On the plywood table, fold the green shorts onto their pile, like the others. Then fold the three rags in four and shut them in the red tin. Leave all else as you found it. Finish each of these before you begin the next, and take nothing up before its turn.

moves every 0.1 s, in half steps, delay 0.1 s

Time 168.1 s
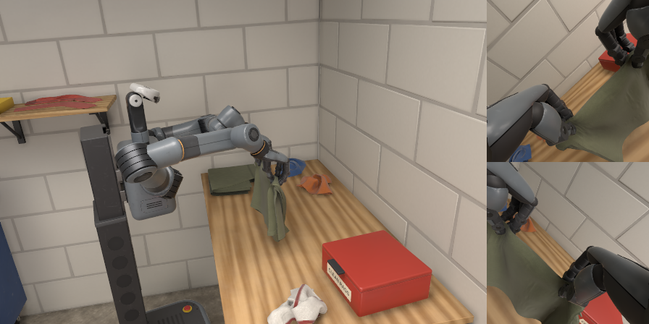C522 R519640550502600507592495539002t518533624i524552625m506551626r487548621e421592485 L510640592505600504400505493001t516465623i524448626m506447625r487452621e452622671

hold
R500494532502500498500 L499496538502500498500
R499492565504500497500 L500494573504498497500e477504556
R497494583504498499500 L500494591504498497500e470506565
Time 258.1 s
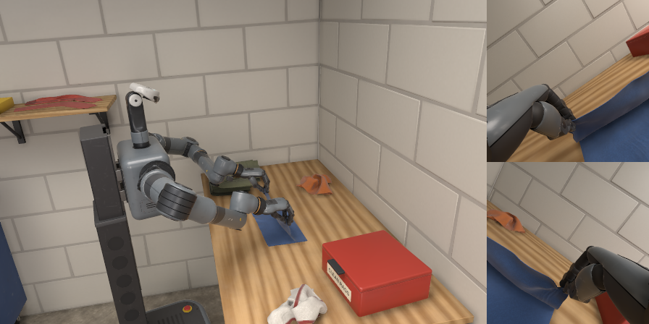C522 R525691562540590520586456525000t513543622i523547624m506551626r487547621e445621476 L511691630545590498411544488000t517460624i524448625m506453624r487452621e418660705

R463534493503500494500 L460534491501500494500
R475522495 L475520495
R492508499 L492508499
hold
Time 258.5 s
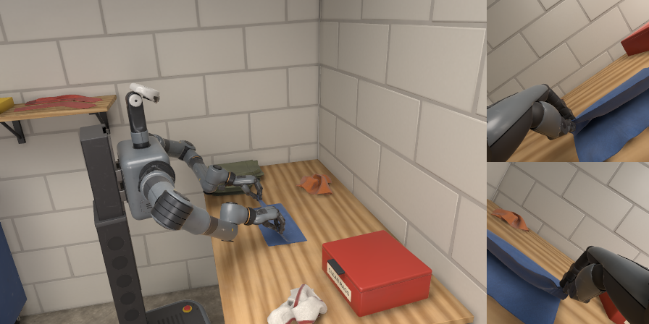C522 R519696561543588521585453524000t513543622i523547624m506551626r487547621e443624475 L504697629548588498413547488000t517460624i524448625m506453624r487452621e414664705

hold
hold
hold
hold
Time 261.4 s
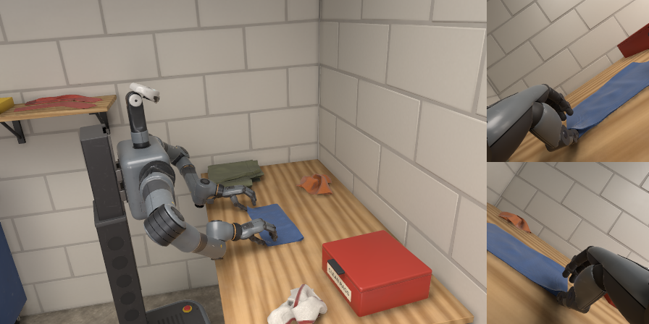C522 R508706559552582524579443522027t517525624i525568625m506568625r486568621e437633472 L494706628558582499419557489026t517475623i525432624m506432624r486432621e406671705

hold
hold
R493486495497500506500e505462505 L492486499499498506500
R483472494496500513500e488444500 L482472498498498512500
R484464498494500517500 L484462500496500517500
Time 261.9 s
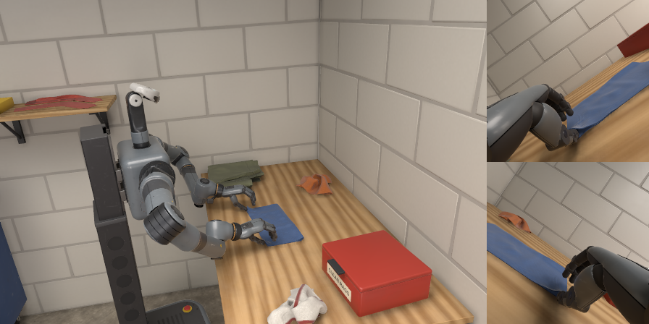C522 R507704558550584523581446523026t517526624i525568625m506568624r486568621e437627472 L492704627555583499417555488026t517475623i525432624m506432624r486432621e406670706

R496460499494500517500 L494458501496502519500
R506458499494500517500e454504490 L504458499499500520500e525466509
R508472501498500512500e473506494 L510460501499500520500
R504488501 L508470501498500514500
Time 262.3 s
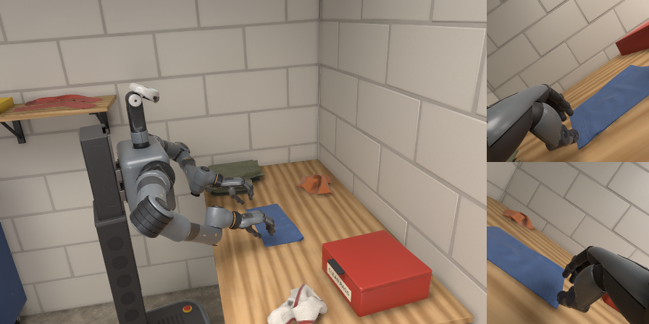C522 R506696558539590520587457525026t517526624i525568625m506568624r486568621e428626470 L491696627543590497410542487026t517475623i525432624m506432624r486432621e410663708

R502498500500500500500
hold
hold
R509496509497490504500t500499500i500501500m500502500r500501500 L510492511501500504500
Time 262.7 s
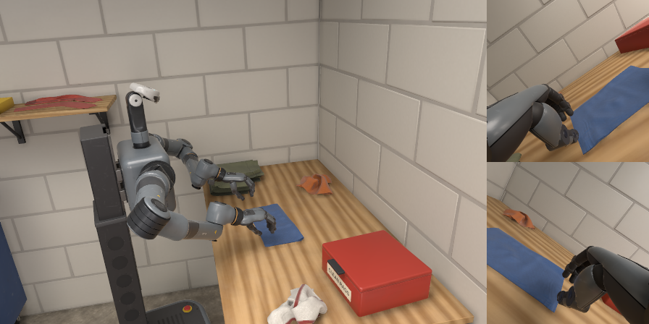C522 R506695558538590520587458525026t517526624i525568625m506568624r486568621e428626470 L492693628539592497408538487026t517475623i525432624m506432624r486432621e411662708

R519492520493478509500t500493500i501506500m500507500r499507500e514496502 L519484522503500508500
R522490525493474511500t500490500i501509500m500510500r499510500e521494505 L524480525503500508500
R522490525493474511500i501508500e527486506 L522480525501500508500
R519490524493474511500e534480514 L520480526501498510500
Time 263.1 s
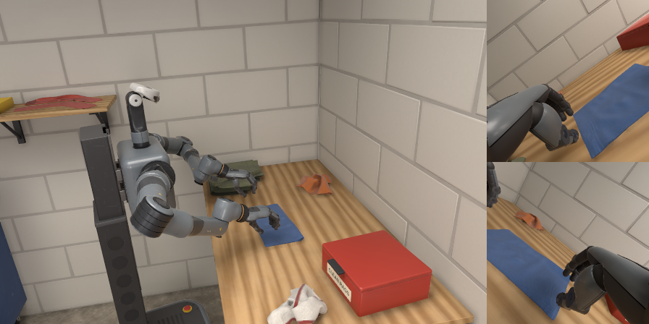C522 R510694562528594521585465540041t517518624i526575625m506576624r485576621e432624471 L495690632534594498407534487026t517475623i525432624m506432624r486432621e412657710

R521488523493474511500e534476512 L520480526503498510500
R521490523493474511500e539472517 L522480525503500508500
R522490525495474511500e541472521 L524482525503500510500
R518492526495474509500e539476521 L524480527503498510500
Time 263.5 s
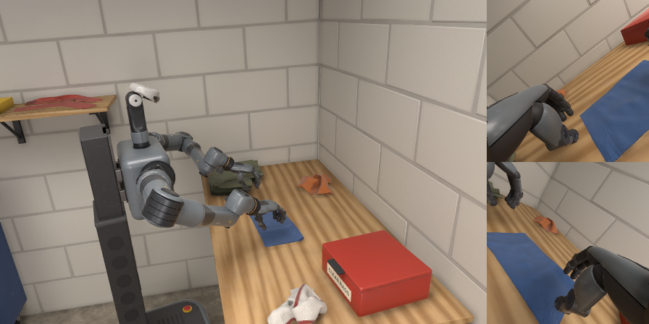C522 R514692567516596521578475558046t517516624i526578625m506578624r485578621e441618475 L500686637527596500405527487026t517475623i525432624m506432624r486432621e413651711

R513494524493474507500e535480522 L522480525501498508500
R505498526492474503500 L520480526501500508500
R499502526492474501500 L520482526503500510500
R499500526494472499500 L523482523503498508500
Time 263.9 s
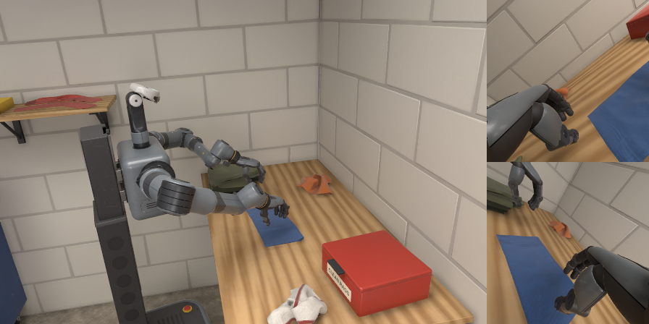C522 R516692573508598519566481573046t517516624i526578625m506578624r485578621e448614480 L504682643521598501403521487026t517475623i525432624m506432624r486432621e414646711

R499502526494472499500 L527482521
R498502527492472499500e533474532 L529484518500498502500
R498502527492472499500 L528484516
R499500524494472499500 L530484516500498500500
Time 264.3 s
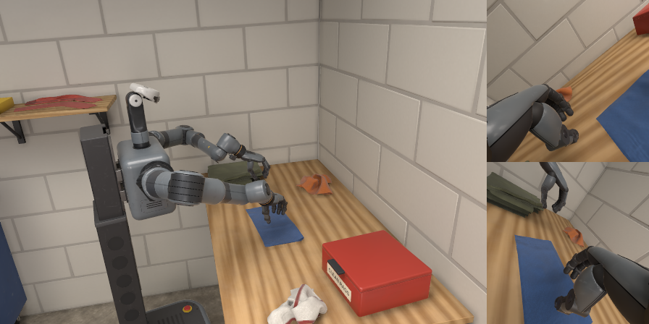C522 R516692578505599515548484586046t517516624i526578625m506578624r485578621e456609486 L510678648517598503403517485026t517475623i525432624m506432624r486432621e417643711

R497504525492472501500e535462548 L533484518
R499502526492472501500e535470548 L532484516500496500500
R500502528494472501500e532482542 L530484516
R498504527494472501500e529490538 L530486516
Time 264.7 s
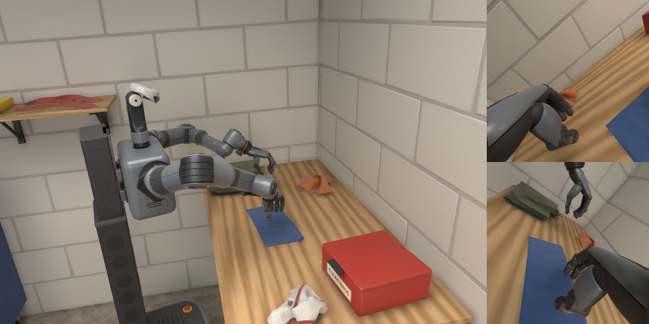C522 R516692584502599511530489595046t517516624i526578625m506578624r485578621e463603495 L517675651517599503403517483026t517475623i525432624m506432624r486432621e420642709

R496502527494470499500e529492538 L530484516500498498500
R496500529494470499500e527494539 L530484516
R498502529492472499500 L530484516500496500500
R499502526492472499500 L530486516
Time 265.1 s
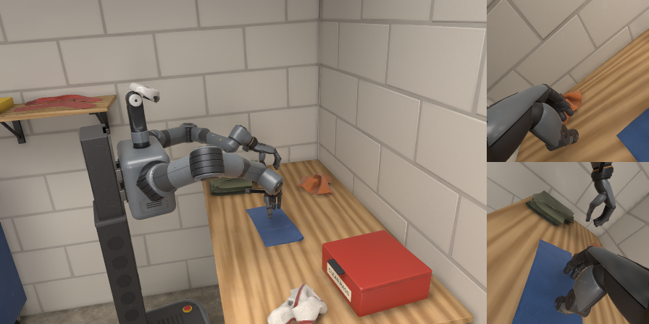C522 R515693590501600506508494599046t517516624i526578625m506578624r485578621e469602504 L523671655517598503403518482026t517475623i525432624m506432624r486432621e423640708

R499502526494472501500 L530484516
R498502527494472501500e523502539 L530484516500498500500
R497502525494474499500e522496545 L528484514502496498500
R498500516496484499500 L517492508
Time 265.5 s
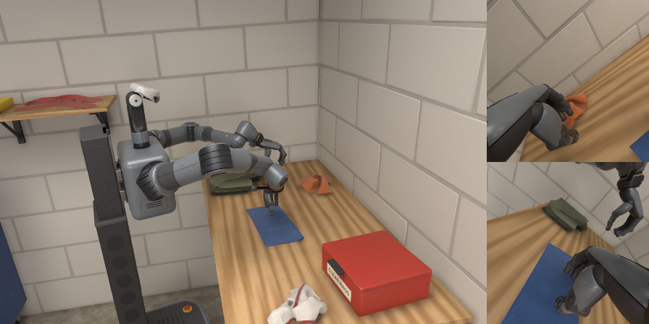C522 R515693595500600501487499599046t517516624i526578625m506578624r485578621e474602512 L530668658517599503403517480026t517475623i525432624m506432624r486432621e426639705

L504498503500500500500
R500500498
hold
hold
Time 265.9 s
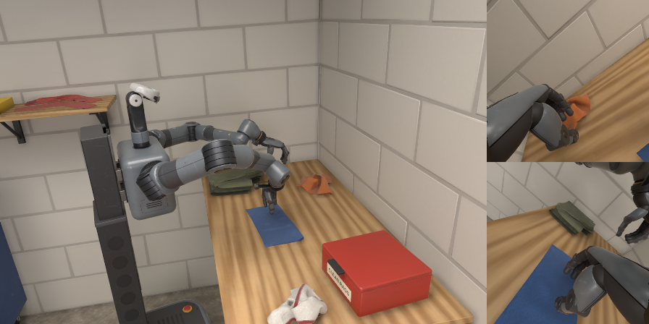C522 R515694596500600500482500598046t517516624i526578625m506578624r485578621e475602513 L532667659517598504404517480026t517475623i525432624m506432624r486432621e426639705

hold
hold
L500498500
hold
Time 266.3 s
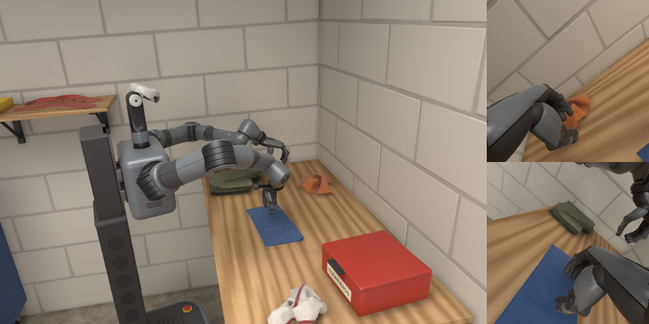C522 R515694596500600500483500598046t517516624i526578625m506578624r485578621e475602513 L532667659517598504404517480026t517475623i525432624m506432624r486432621e426639705

hold
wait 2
R503496494
R511492480498502498500
R520488467495506495500
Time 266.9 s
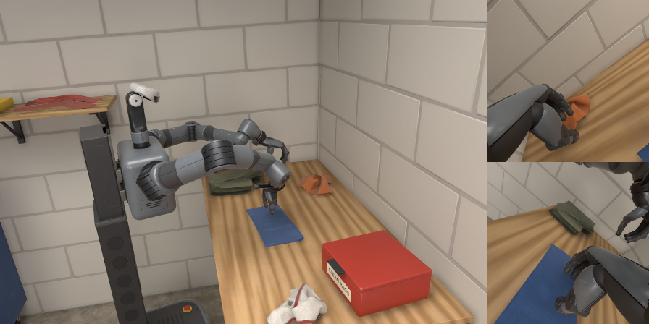C522 R516693595501600499483501599046t517516624i526578625m506578624r485578621e474602512 L532667659517598504404517480026t517475623i525432624m506432624r486432621e426639705

R524482454495508493500e481486478
R528476442495508493500e476484473
R531474431493510493500e471488466
R532472421491512493500e466492458
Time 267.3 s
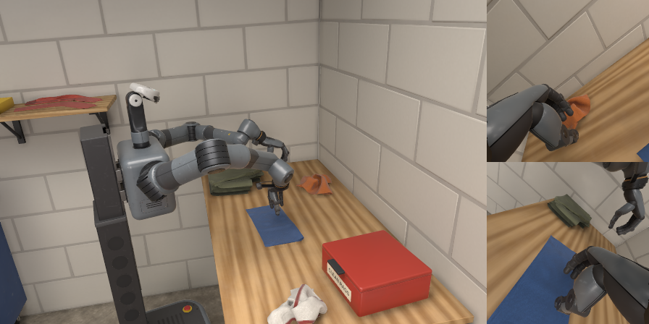C522 R522688582506600495490506599046t517516624i526578625m506578624r485578621e469599506 L532667659517598504404517480026t517475623i525432624m506432624r486432621e426639705

R529472413493514493500e463496452
R524472410493516495500e459500449
R516476411496516497500e459510447
R511484416498516498500e458522445
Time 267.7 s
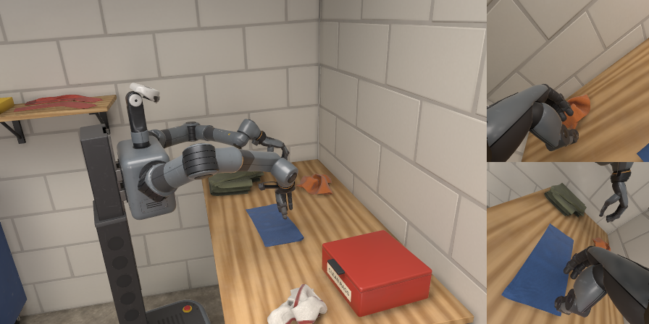C522 R527682563509599490502510599046t517516624i526578625m506578624r485578621e460600495 L532667659517598504404517480026t517475623i525432624m506432624r486432621e426639705

R502494425500514500500e463532447
R495504436501512504500e465544448
R490512453503510506500e474554453
R490518469507508507500e481562460
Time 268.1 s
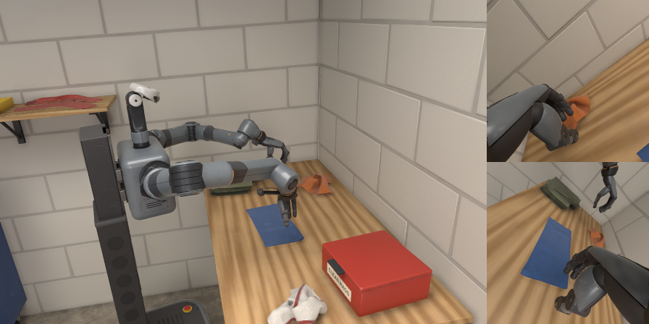C522 R526683549506599491511508599046t517516624i526578625m506578624r485578621e452609483 L532667659517598504404517480026t517475623i525432624m506432624r486432621e426639705

R496518488509506505500e492568469
R499518508509504505500e503572479
R499522526509500505500e513576488
R498524543509496505500e524580499
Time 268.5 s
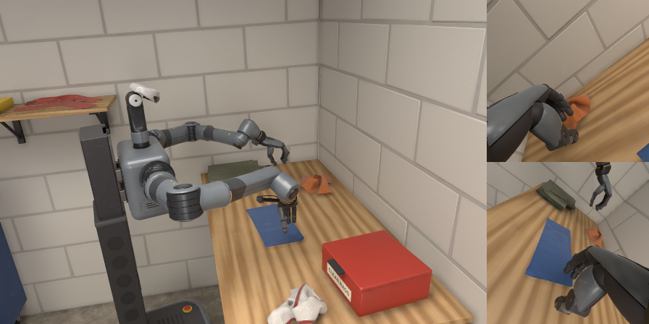C522 R526687550502600498513502599046t517516624i526578625m506578624r485578621e452625478 L532667659517598504404518480026t517475623i525432624m506432624r486432621e426639705

R496522559507492505500e534574510
R493520572507488505500
R489516582504486503500
R485510585502484502500
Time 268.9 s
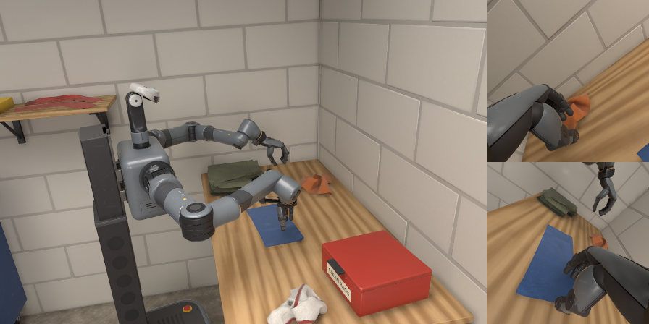C522 R524692565498600502505498600046t517516624i526578625m506578624r485578621e460640482 L532667659517598504404518480026t517475623i525432624m506432624r486432621e426639705

R481506585502482500500e543540535
R481504583502482500500e544532539
R480500579500484498500e542526541
R479498569500484498500e535522538
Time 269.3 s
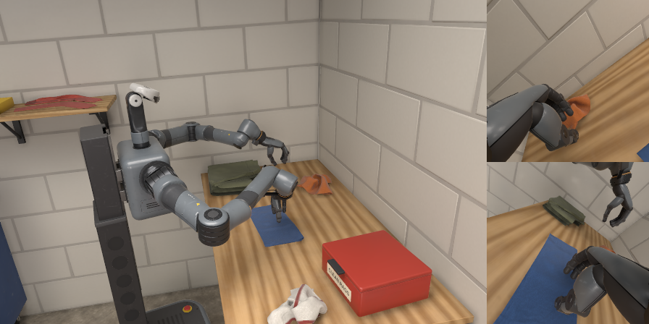C522 R520693584498600502492498600046t517516624i526578625m506578624r485578621e470648490 L532667659517598504404518480026t517475623i525432624m506432624r486432621e426639705

R480498559499486496500e531514534
R482496549497488496500e526510529
R485496538498490498500e522506525
R489496526500494498500
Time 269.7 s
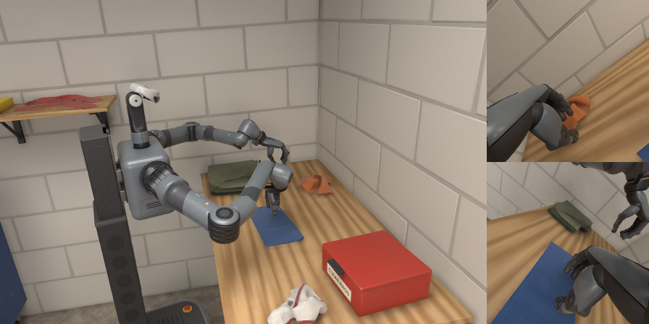C522 R516692595499600500482500598046t517516624i526578625m506578624r485578621e476650497 L532667659517598504404517480026t517475623i525432624m506432624r486432621e426639705

R496498513
R497500504500498500500
hold
hold
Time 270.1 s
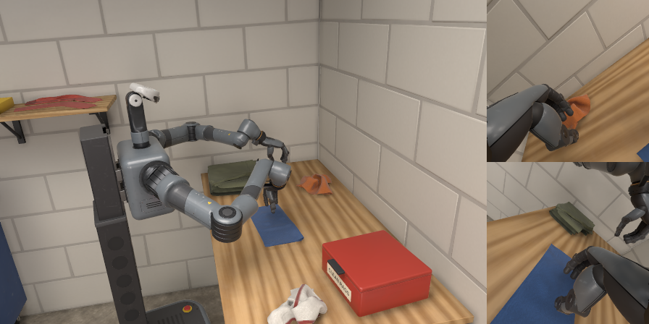C522 R516692596500600500481500598046t517516624i526578625m506578624r485578621e477651498 L532667659517598504404518480026t517475623i525432624m506432624r486432621e426639705

R500502500
R500516500
R500534500
R502542500
R502542500
